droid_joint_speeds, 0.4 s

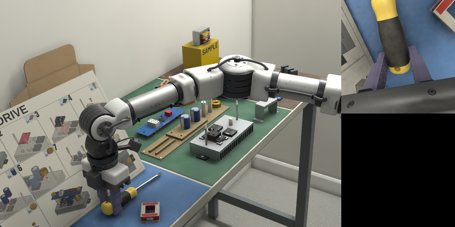R joints -31 97 -97 64 -81 87 164, 534 578 18, 0 1 -100, -93 -36 0, 33. Torso joints 615. Base. Camera -306 831 697, 79 -41 -46, -49 -87 -7

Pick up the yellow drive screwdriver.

[0.00, 0.05, 0.03, -0.01, 0.03, 0.05, -0.01, 0.78, 0.000, 0.000, 0.000, 0.000]
